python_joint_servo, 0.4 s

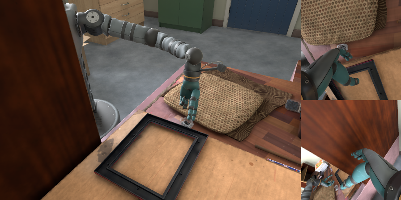R joints 108 56 -75 141 -117 56 -36, 375 16 432, 15 92 -36, 97 -20 -11, 96, tips 15 -12 123, 21 106 124, 4 106 125, -13 107 122, -28 104 102. L joints 46 68 -35 57 81 -82 133, 474 505 123, 70 -36 -62, 55 -29 78, 73, tips 15 -3 124, 24 -91 126, 6 -91 125, -10 -40 66, -21 -39 59. Torso joints 370. Camera 1060 255 667, -79 13 -60, 19 98 -5
right.servo_j([1.881, 0.974, -1.311, 2.463, -2.050, 0.984, -0.623])
right.gripper.move(0.096)
right.move_thumb(0.015, -0.012, 0.123)
right.move_index(0.021, 0.106, 0.124)
right.move_middle(0.004, 0.106, 0.125)
right.move_ring(-0.013, 0.107, 0.122)
right.move_little(-0.028, 0.104, 0.102)
left.servo_j([0.805, 1.188, -0.615, 0.997, 1.417, -1.434, 2.323])
left.gripper.move(0.073)
left.move_thumb(0.015, -0.003, 0.124)
left.move_index(0.024, -0.091, 0.126)
left.move_middle(0.006, -0.091, 0.125)
left.move_ring(-0.010, -0.040, 0.066)
left.move_little(-0.021, -0.039, 0.059)
torso.move(0.370)

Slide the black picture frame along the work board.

right.servo_j([1.880, 0.975, -1.311, 2.462, -2.050, 0.984, -0.625])
left.servo_j([0.716, 1.410, -0.521, 1.154, 1.602, -1.502, 2.301])
left.gripper.move(0.080)
left.move_thumb(0.015, 0.001, 0.124)
left.move_index(0.024, -0.094, 0.125)
left.move_middle(0.006, -0.094, 0.125)
